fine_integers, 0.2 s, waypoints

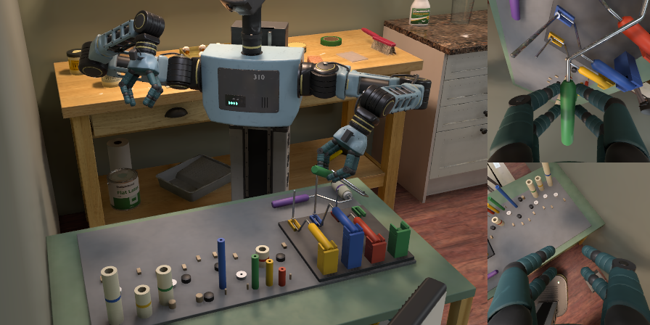R 382 -262 341, 53 -3 -85, -5 -100 0, 37, tips 19 -27 131, 19 27 131, -19 27 131, -19 -27 131. L 494 281 219, 34 -49 -80, 54 80 -26, 17, tips 18 15 130, 19 -17 131, -19 -18 131, -19 15 130. Base. Camera 1843 327 950, -87 -17 -46, -19 98 -1
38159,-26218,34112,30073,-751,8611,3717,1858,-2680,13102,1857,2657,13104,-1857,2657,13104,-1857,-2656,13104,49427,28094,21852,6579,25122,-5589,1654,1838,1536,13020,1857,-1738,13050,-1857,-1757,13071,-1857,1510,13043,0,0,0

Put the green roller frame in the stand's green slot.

38162,-26212,34112,30086,-763,8597,3719,1858,-2615,13090,1857,2705,13068,-1857,2705,13067,-1857,-2706,13067,48869,30670,21528,4157,24827,-7258,186,1839,524,12621,1857,-50,12364,-1857,145,12248,-1857,-185,12305,7,-6,2
